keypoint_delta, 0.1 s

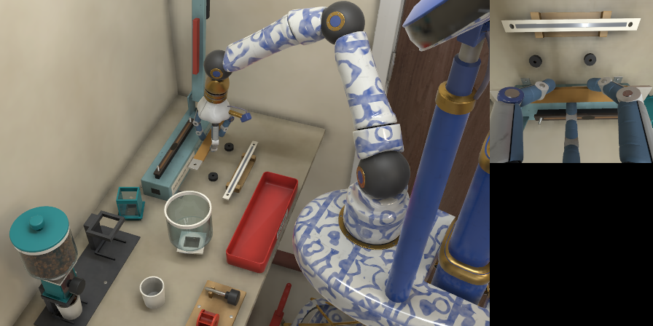R -103 1128 1227, -13 99 4, -77 -7 -63, 46, tips 0 -35 147, 31 17 147, -19 11 152. Base. Camera 2022, -1 71 71, 100 1 0

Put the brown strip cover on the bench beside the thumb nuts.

R524509508487500492509501511t500501500i499501500m505497498 B500500500
